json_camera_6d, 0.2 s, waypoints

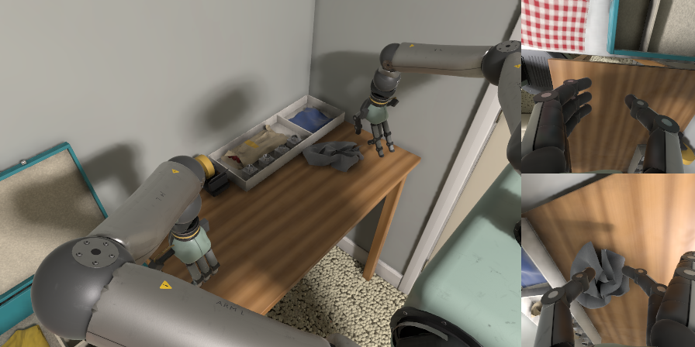R 354 -130 1282, -7 65 76, 55 66 -51, 39, tips 0 -29 145, 23 101 130, 0 28 147, -23 99 132. L -156 215 868, -3 69 73, -72 -52 46, 49, tips 0 34 145, 23 -33 147, 0 -32 147, -23 -33 147. Base. Camera 886, -3 -72 -69
{"right": {"position": [0.354, -0.130, 1.282], "rotation": [0.832, -0.382, 0.403, 0.550, 0.658, -0.514], "gripper": 0.039, "thumb": [0.000, -0.029, 0.145], "index": [0.023, 0.101, 0.130], "middle": [0.000, 0.028, 0.147], "ring": [-0.023, 0.099, 0.132]}, "left": {"position": [-0.156, 0.215, 0.868], "rotation": [-0.697, 0.506, -0.508, -0.716, -0.524, 0.461], "gripper": 0.049, "thumb": [0.000, 0.034, 0.145], "index": [0.023, -0.033, 0.147], "middle": [0.000, -0.032, 0.147], "ring": [-0.023, -0.033, 0.147]}, "base": [0.000, 0.000, 0.000]}

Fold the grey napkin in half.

{"right": {"position": [0.358, -0.124, 1.287], "rotation": [0.786, -0.429, 0.446, 0.614, 0.631, -0.474], "gripper": 0.028, "thumb": [0.000, -0.022, 0.143], "index": [0.023, 0.100, 0.130], "middle": [0.000, 0.019, 0.145], "ring": [-0.023, 0.100, 0.131]}, "left": {"position": [-0.156, 0.215, 0.868], "rotation": [-0.697, 0.507, -0.508, -0.716, -0.523, 0.461], "gripper": 0.049, "thumb": [0.000, 0.035, 0.145], "index": [0.023, -0.033, 0.147], "middle": [0.000, -0.033, 0.147], "ring": [-0.023, -0.033, 0.147]}, "base": [0.000, 0.000, 0.000]}
